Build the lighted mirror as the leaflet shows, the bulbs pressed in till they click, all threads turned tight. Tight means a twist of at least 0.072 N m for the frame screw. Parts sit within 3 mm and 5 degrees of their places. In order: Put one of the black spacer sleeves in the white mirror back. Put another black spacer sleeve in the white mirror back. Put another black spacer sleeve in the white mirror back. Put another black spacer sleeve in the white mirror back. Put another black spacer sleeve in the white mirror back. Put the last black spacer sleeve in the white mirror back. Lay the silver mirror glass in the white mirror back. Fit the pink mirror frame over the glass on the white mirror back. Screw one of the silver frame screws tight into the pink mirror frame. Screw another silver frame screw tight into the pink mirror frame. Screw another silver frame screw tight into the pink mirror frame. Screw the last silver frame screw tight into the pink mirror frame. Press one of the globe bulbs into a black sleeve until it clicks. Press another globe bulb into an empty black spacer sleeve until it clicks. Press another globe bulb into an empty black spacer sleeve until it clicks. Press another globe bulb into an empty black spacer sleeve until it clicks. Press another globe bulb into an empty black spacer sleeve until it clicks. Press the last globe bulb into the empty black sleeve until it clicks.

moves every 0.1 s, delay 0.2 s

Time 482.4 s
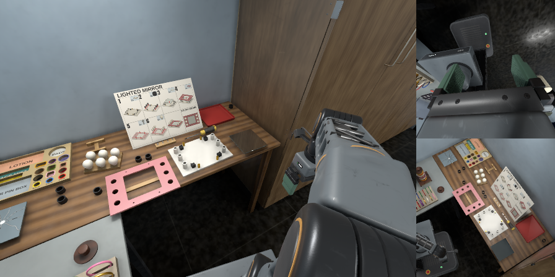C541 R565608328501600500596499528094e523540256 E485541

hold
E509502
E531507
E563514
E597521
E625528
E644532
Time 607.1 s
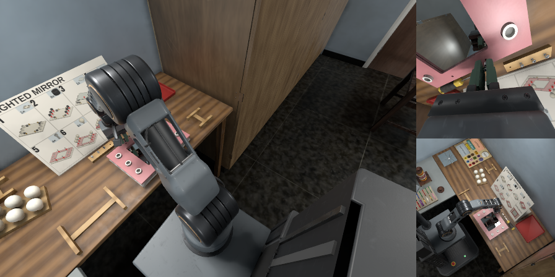C553 R411652364499600500418500443007e461553317 E445553

R499504498
R499505499
R500504499
R500503500
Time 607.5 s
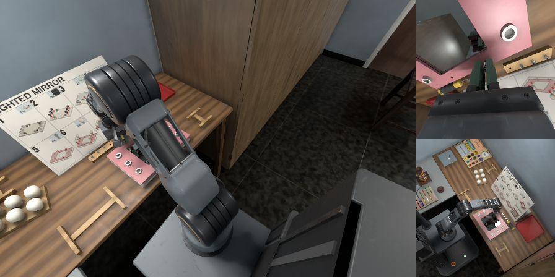C553 R411653364499600500418500443007e461553317 E445553

R500502500
R500503500
R500503500
hold
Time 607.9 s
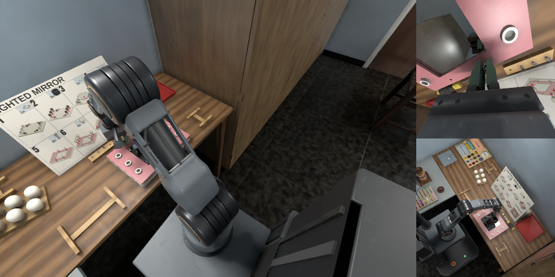C553 R411654364499600500418500443007e460554317 E445553

R499502500
hold
R500502500
R500503500
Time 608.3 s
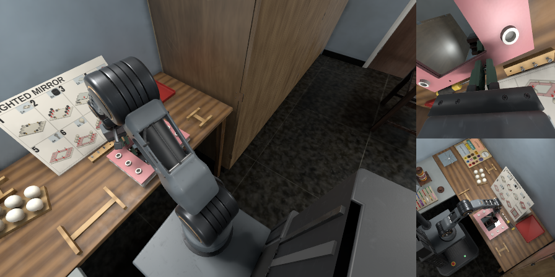C553 R411656364500600500418500443007e460554317 E445553

R500504500
R500504500
R500504500
hold
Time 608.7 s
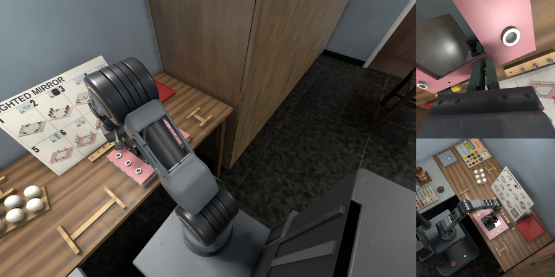C553 R411657364500600500418500443007e459555318 E445553

R500500500
hold
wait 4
R500500500500517500500
R500500500500535500500
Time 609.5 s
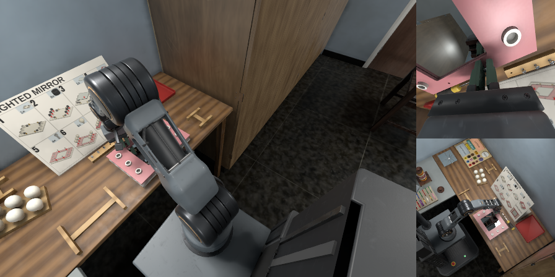C553 R411657364499600500418500443007e459555318 E445553

R500500500500549500500
R500500500499557499500
R500500500499561499500
R500500500500561499500
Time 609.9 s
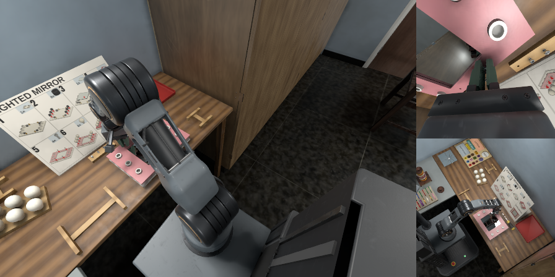C553 R411657364499600501402499481007e459555318 E445553

R500500500500562499500
R501500500500561499500
R501500500500562499500
R501500500500562499500
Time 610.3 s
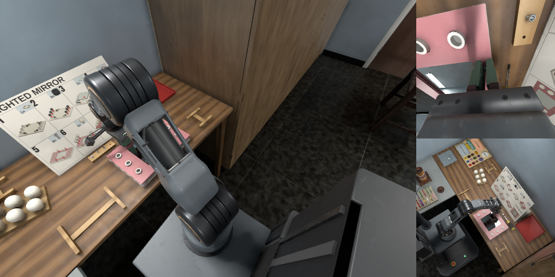C553 R411657364500600500423500564007e459555318 E445553

R501500500500561500500
R501500499500562500500
R501500499499562499500
R501500499499562499500
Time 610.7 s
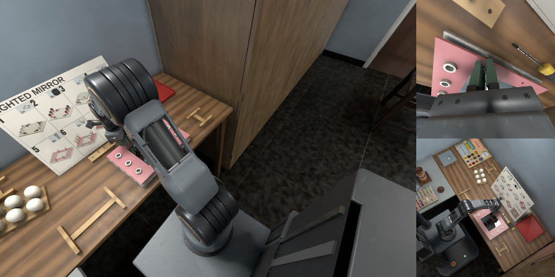C553 R411657364500600501500499600007e459555318 E445553

R501500499499561499500
R501500499500561500500
R501500499500562499500
R501500499500562499500
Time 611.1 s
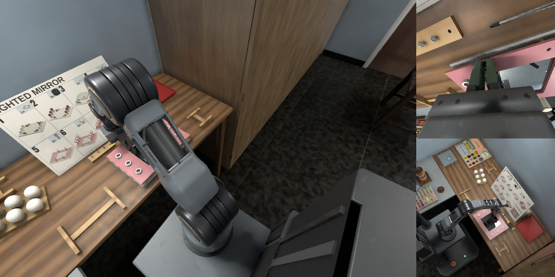C553 R411657364500600500578500563007e459555318 E445553

R501500499499562500500
R501500499500562500500
R500500499500561499500
R500500499500561499500
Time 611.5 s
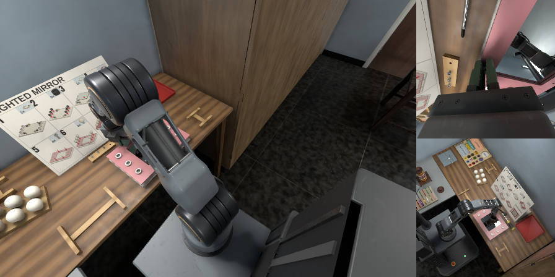C553 R411657364500600500598500479007e459555318 E445553

R500500499500562500500
R500500499500562500500
R500500499500562500500
R500500499500560500500
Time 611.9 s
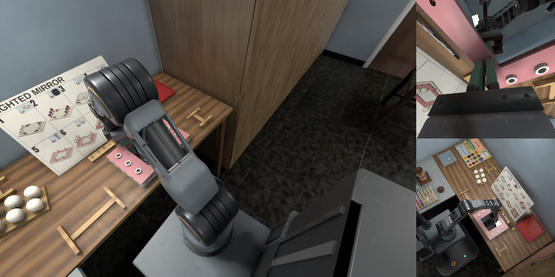C553 R411657364500600501546500411007e459555318 E445553

R500500499500551500500
R500500499500539500510
R500500500500522500507
hold
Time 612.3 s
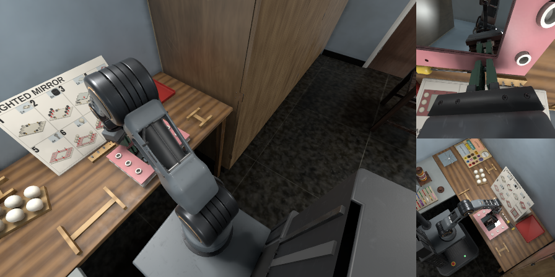C553 R411657364500600501466500406007e459555318 E445553

hold
hold
hold
R500500500500497500500
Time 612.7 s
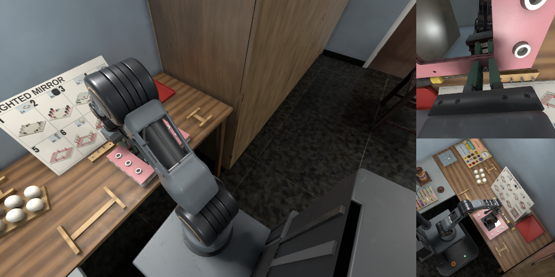C553 R411657364500600501448500414017e459555318 E445553

R500499500500483500500
R500498500500466500500
R500498500500451500500
R500499500500442500500
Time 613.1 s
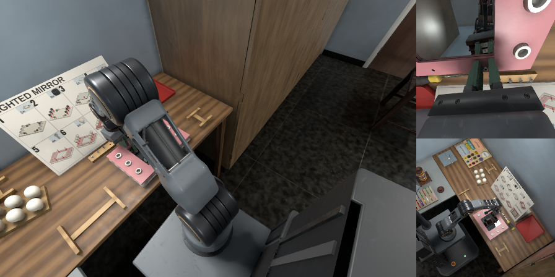C553 R411657364500600500457500410014e459555318 E445553

R500500500500439501500
R500500500500438501500
R500500500500438500500
R500500500500438500500
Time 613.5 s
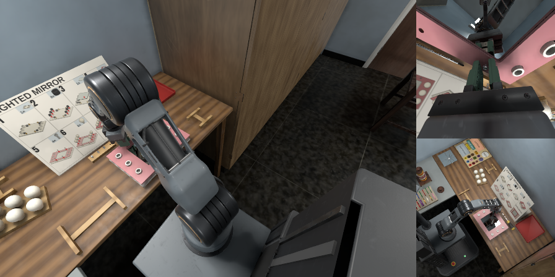C553 R411657364500600501532501405014e459555318 E445553

R500500500500438500500
R500500500500437500500
R500500500500438500500
R500500500500439500500
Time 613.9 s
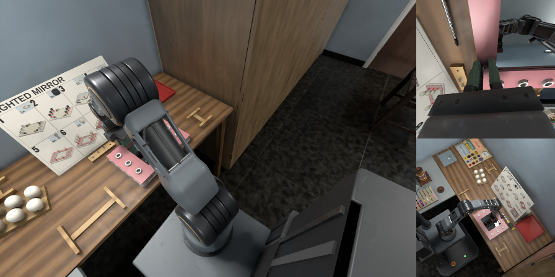C553 R411657364500600500594500465014e459555318 E445553

R500500500500438501500
R500500500500438501500
R500500500500438500500
R500500500500438500500
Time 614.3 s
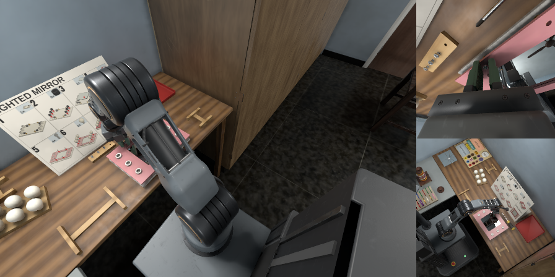C553 R411657364500600500586500551014e459555318 E445553

R500500500500438500500
R500500500500438500500
R500500500500438500500
R500500500500438501500
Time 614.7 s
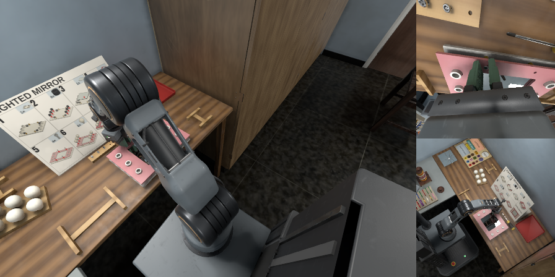C553 R411657364500600500514500599014e459555318 E445553

R500500500500438501500
R500500500500438501500
R500500500500438500500
R500500500501438500500
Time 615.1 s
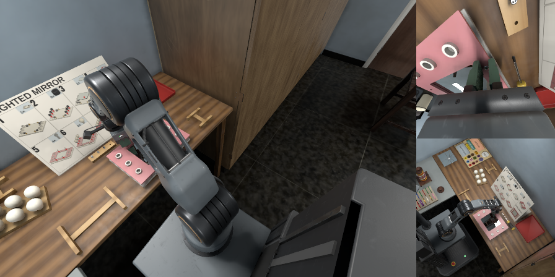C553 R411657364499600500432500573014e459555318 E445553

R500500500501438501500
R500500500500440501485
R501500501500450500500
R500500500500461500500
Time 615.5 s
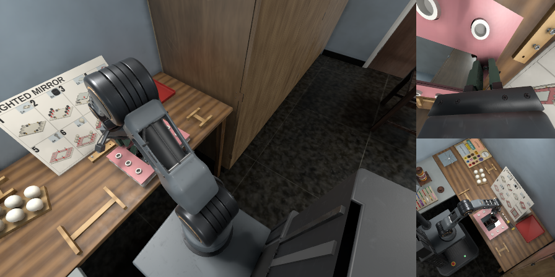C553 R411657364499600501400500493014e459555318 E445553

R500500500500478500500
hold
hold
hold
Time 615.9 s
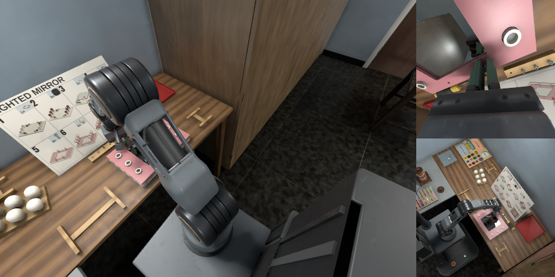C553 R411657364500600500420500440008e459555318 E445553

hold
hold
R500500500500517500500
R500500500500536500500
R500500500500550500500
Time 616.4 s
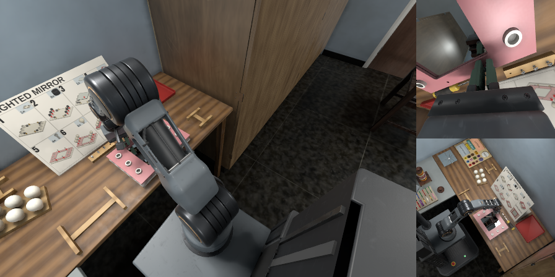C553 R411657364500600500419500441007e459555318 E445553

R500500500500557499500
R500500500500561499500
R500500500500562500500
R501500500500562500500
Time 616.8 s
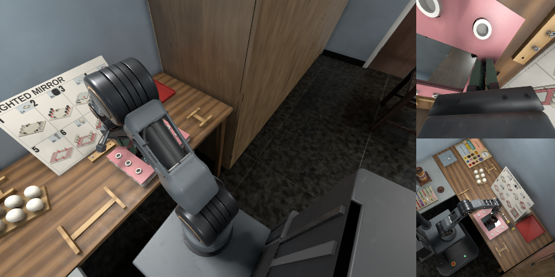C553 R411657364500600501401500511007e459555318 E445553

R501500500499562500500
R501500500499562500500
R501500500499562499500
R501500500499562499500
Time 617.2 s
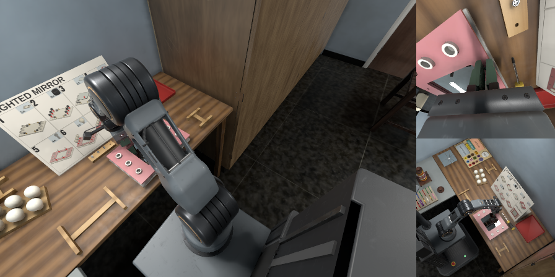C553 R411657364499600500446499584007e459555318 E445553

R501500500500562499500
R501500499500562499500
R501500499499562499500
R501500499499562500500
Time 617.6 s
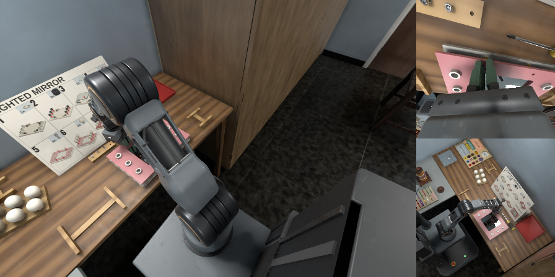C553 R411657364499600501532499595007e459555318 E445553

R501500499499562500500
R501500499500562500500
R501500499499562499500
R501500499499563499500
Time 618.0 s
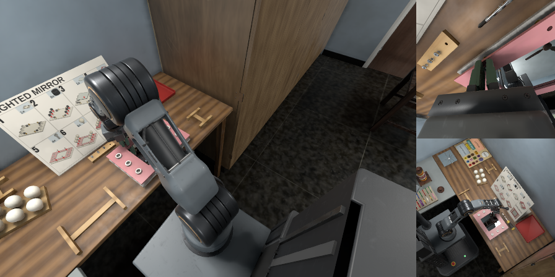C553 R411657364499600501593501536007e459555318 E445553

R501500499499562499500
R500500499500562500500
R500500499500562500500
R500500499500562499500
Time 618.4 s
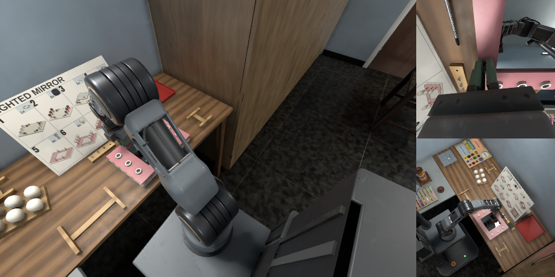C553 R411657364500600500586500449007e459555318 E445553

R500500499500562499500
R500500499500562500500
R500500499500561500500
R500500499500551500500
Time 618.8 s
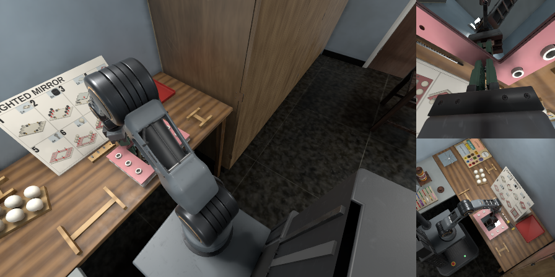C553 R411657364500600501515501401007e459555318 E445553

R500500500500538500510
R500500500500521500508
R500500500500508500500
hold
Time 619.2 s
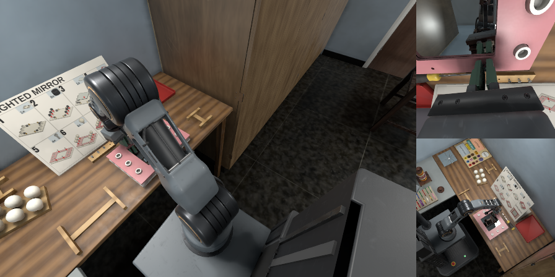C553 R411657364500600501451500413007e459555318 E445553

hold
hold
R500500500500497500500
R500500500500483500500
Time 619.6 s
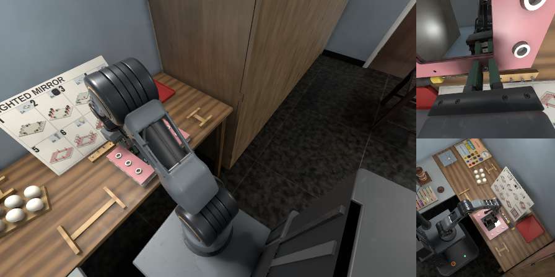C553 R411657364500600501448500414015e459555318 E445553

R500500500500466500500
R500500500500451500500
R500500500500443500500
R500500500500439500500
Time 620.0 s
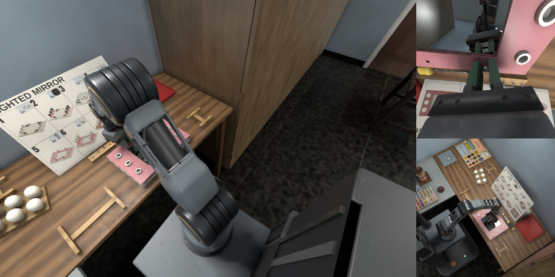C553 R411657364500600501479501402015e459555318 E445553

R500500500500438500500
R500500500500438500500
R500500500500438501500
R500500500499437501500
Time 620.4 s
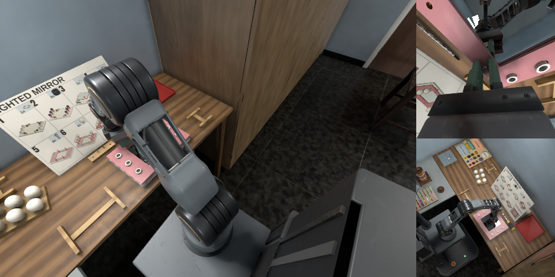C553 R411657364500600501561501421015e459555318 E445553

R500500500500438500500
R500500500500438500500
R500500500500438500500
R500499501500438500500
